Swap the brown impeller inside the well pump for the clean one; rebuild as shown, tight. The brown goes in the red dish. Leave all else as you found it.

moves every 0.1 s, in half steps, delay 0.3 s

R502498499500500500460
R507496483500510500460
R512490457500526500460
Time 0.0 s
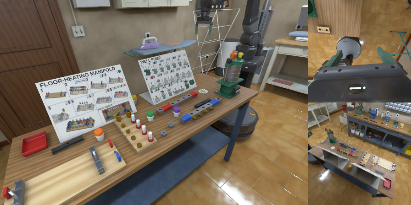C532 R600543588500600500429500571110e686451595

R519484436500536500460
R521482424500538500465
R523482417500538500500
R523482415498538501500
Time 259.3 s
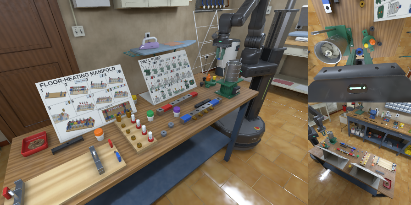C532 R610571504500600500443499582023e672457543

R542498444
R528516466
R514526485
R504518498
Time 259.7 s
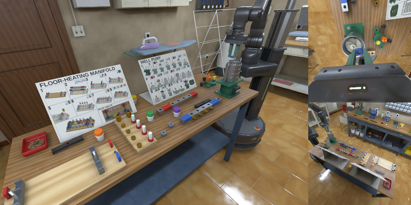C532 R622565487500600500443499582023e679456540

R502506501
hold
hold
hold
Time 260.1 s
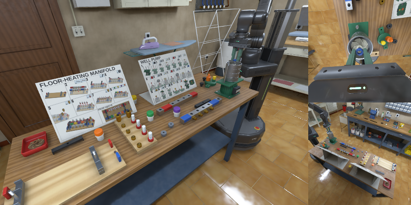C532 R625569484500600500443500582023e679457536

hold
R499498504
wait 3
R500502503
R499506502
R499516502
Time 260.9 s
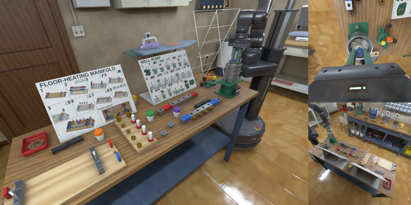C532 R625569484500600500443500582023e679457537

R502522501
R503522502
R500518503
R500510503
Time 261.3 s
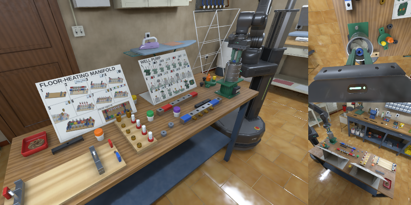C532 R624571484500600500443500582023e679458536

hold
R500500503
hold
R500500503500500500514
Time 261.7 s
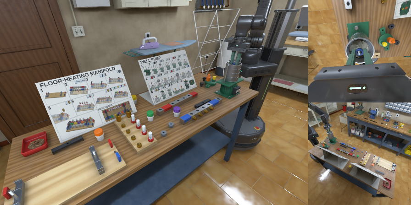C532 R625575484500600500443500582023e677459534

hold
hold
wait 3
R500494503
R500472503
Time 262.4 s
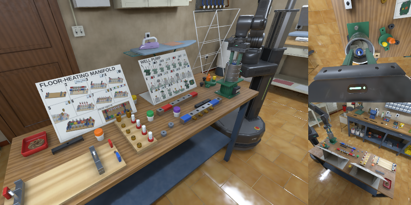C532 R624575484500600500443500582037e677459534

R496450502
R479446504500498500503
R458454506500496500500
R435474506500496500500
R420498507500494500500
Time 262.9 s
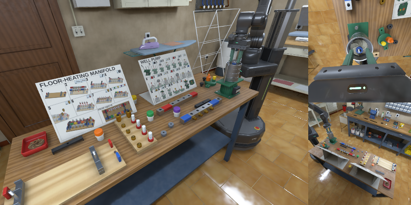C532 R624570484500600500443500582037e679457536

R417530507500494500500
R424556508500494500500
R434572505
R441580505499496502500
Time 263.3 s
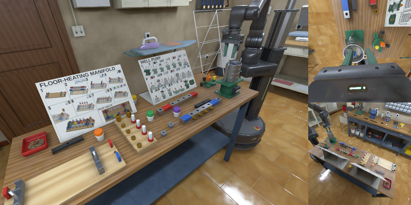C532 R614564485500600500441500581040e673459536

R445584506499494502500
R445584506499494502500
R445584506500494503500
R447582507500494503500
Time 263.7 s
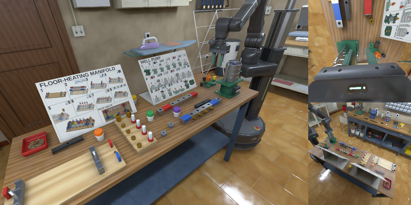C532 R596579486501600500437500578040e660468528

R447582507499496502500
R446582505499496502500
R451576506500494500500
R456566505500494500500
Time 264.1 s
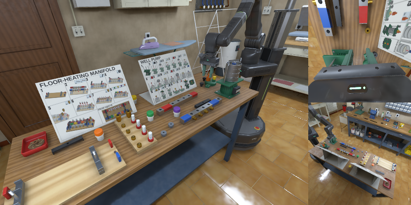C532 R583598487500600501434500575040e646480521

R466550505499494502500
R479534504
R490516503499498502500
hold
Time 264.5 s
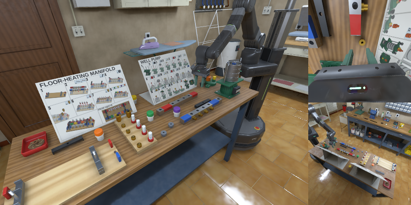C532 R572615488501600501431500572040e635494517

hold
hold
hold
hold
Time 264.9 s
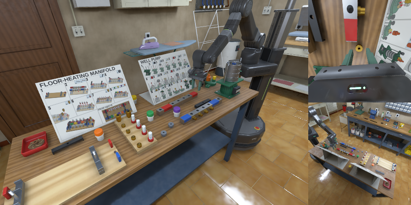C532 R569619488500600500429500571040e632498516

hold
R502516501
R503534500
R503536500
R502526501
R500514503
R500506503
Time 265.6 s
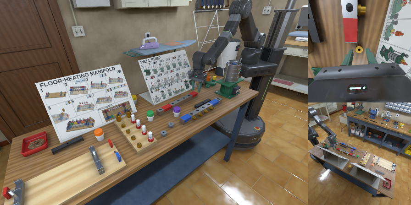C532 R569623488500600500429500571040e631500515

hold
hold
R502498501500500500460
hold
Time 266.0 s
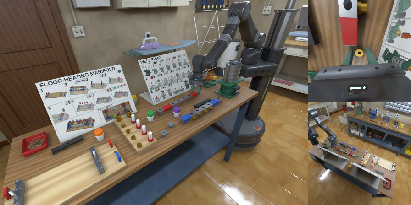C532 R569627488500600500429500571040e629503514

hold
hold
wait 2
R503494502
R504472501
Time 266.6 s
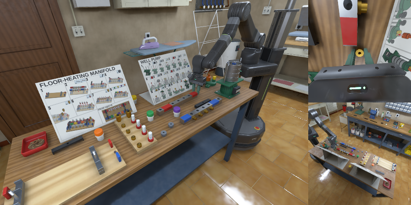C532 R569628488500600500429500571025e629503514

R509446502500498500500
R522424501500486500500
R536412499500474500500
R544406498500468500500
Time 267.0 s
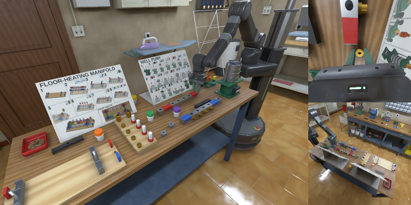C532 R570624487500600500429500571025e630502515

R546406499500468500500
R546408499501468498500
R546408499501468498500
R546408499500468500500
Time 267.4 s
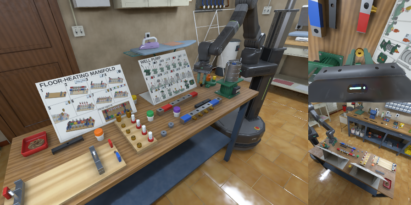C532 R577605487499600500417500556025e639488519

R548408499500468500500
R556412499501468498500
R564420498501468498500
R575432497498468499500
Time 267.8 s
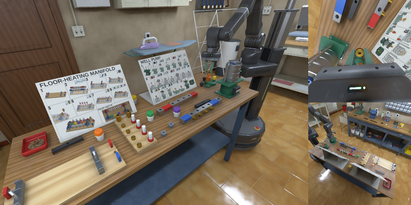C532 R587585486499600500406499534025e651475524

R585444497498468499500
R592460497500468500500
R591476496500462500500
R557488498501436498500
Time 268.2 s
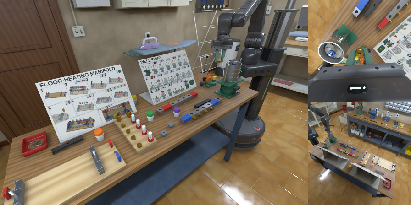C532 R602569485500600500401500510025e665464531

R519494502501406498500
R500500503498392499500
R499500502498390499500
R500498503500390500500
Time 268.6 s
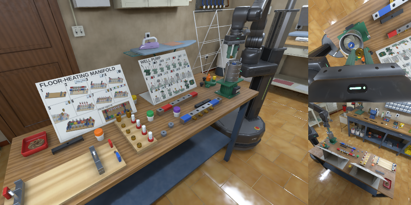C532 R617565485499600500402500479025e676458537

R502498501499390502500
R502498501499390502500
R500498503500390500500
R500498503500390500500
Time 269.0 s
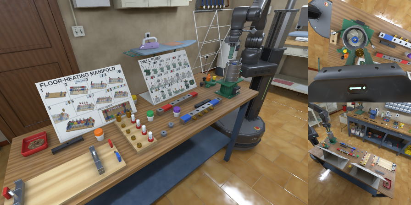C532 R617565485500600500458500409025e676458537

R506500502500396500500
R529500502500422500500
R548504499500452500500
R540514500499478502500
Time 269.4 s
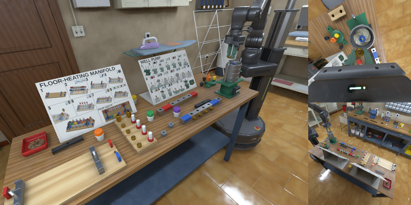C532 R617565484500600500538500408025e676458537

R522524501
R506518502
hold
hold
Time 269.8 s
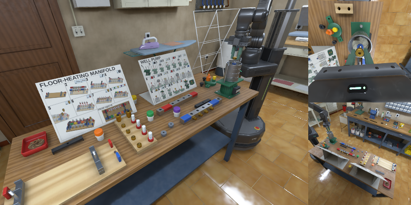C532 R624567484500600500565500424025e680457537

hold
R500502503
R500506503
R503510502
R503512502
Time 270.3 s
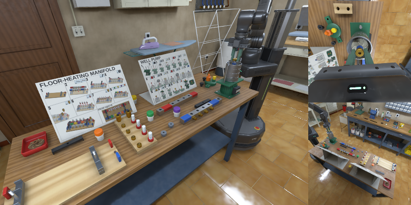C532 R625569484500600500565500424025e679457537

R500510503
R499504504500506500500
R499502504500546500500
R499502504500588500500
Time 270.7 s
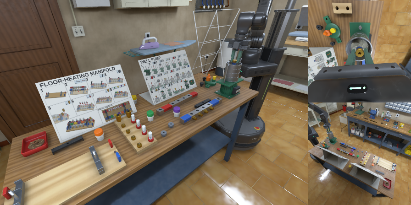C532 R625571484500600500565500424025e679458536

R499502504500606500500
R499502504500610500500
R499502504500612500500
R499502504500612500500
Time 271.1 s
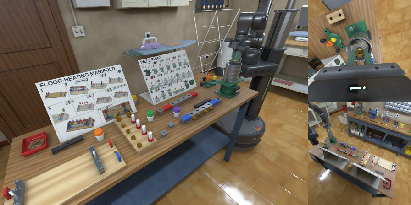C532 R625572484500600500527500404024e679458535

R499502504500610500500
R499502504500610500500
R498502506500612500500
R498502506500612500500
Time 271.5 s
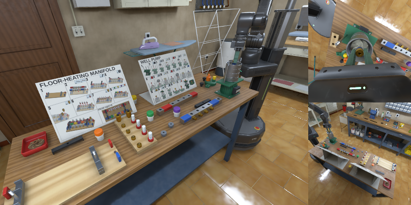C532 R625572484500600500448500415024e679458535

R498502506500612500500
R498502506500610500500
R500502507500610500500
R500502507500612500500
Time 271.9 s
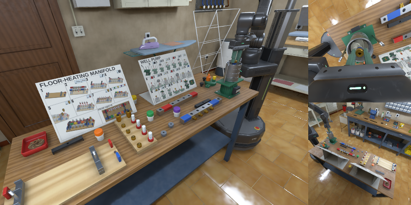C532 R625572483500600500402500481024e678458535

R500502507500612500500
R501502506500612500500
R501502506500610500500
R501502506500610500500
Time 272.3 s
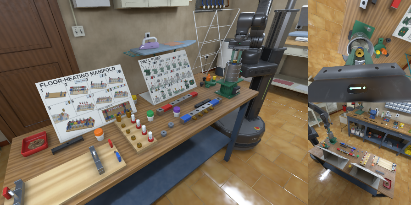C532 R625572483500600500419500559024e678458535

R501502506500612500500
R501502506500612500500
R501500506500612500500
R501500506500610500500
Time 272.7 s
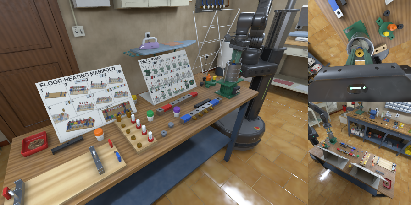C532 R625572484500600500478500598024e678458535

R501498506500610500500
R501496506500612500500
R502496504500612500500
R500494503500610500500
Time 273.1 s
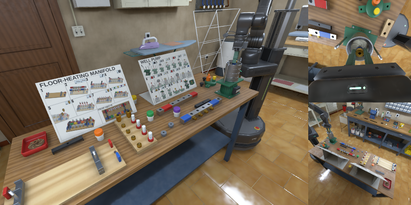C532 R625572484500600500565500576024e678458535

R500494503500610500500
R500492503500604500500
R500492503500564500500
R499492504500522500500
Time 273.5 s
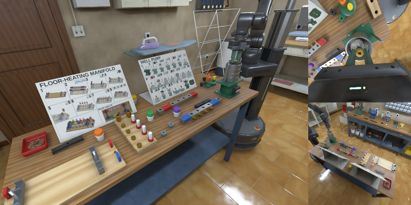C532 R625572484500600500600500503024e678458535

hold
hold
R499492504500500500515
hold
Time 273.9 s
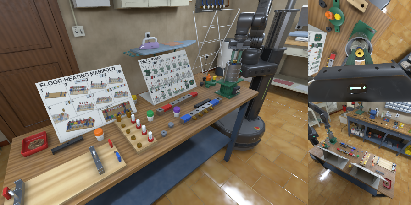C532 R625572484500600500593500464024e678458535

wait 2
R500494503
hold
R502500501500492500500
R502500501500454500500
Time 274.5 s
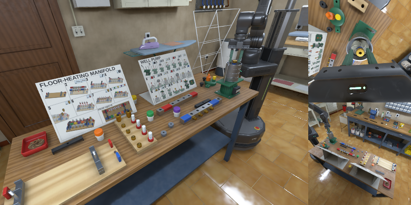C532 R624571484500600500593500464039e679458536

R500498503500412500500
R500498503500392500500
R500498503500390500500
R502500501498390499500
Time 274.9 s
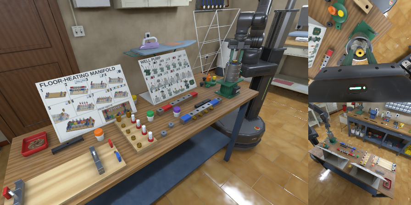C532 R625571484500600501599500487039e679458535

R502500501498388499500
R500500503500388500500
R500498503500390500500
R500498503500390500500
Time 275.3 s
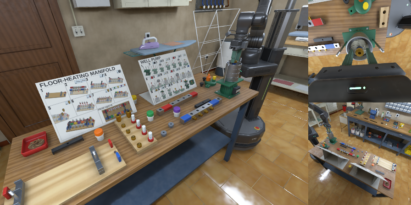C532 R625571484500600500577500564039e679458535

R500500503500390500500
R503500502500390500500
R503498502500390500500
R500498503500388500500
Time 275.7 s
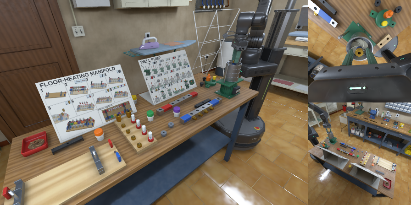C532 R624571484500600500504500600039e679458535

R500500503500388500500
R500500503500390500500
R500498503500390500500
R500498503500390500500
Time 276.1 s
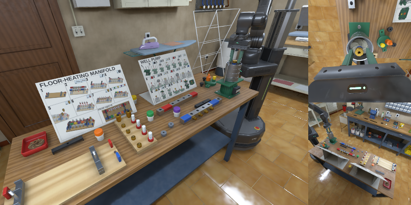C532 R625571484500600500436500577039e679458535

R502500501500390500500
R502500501500390500500
R500498503500388500500
R500498503500388500500
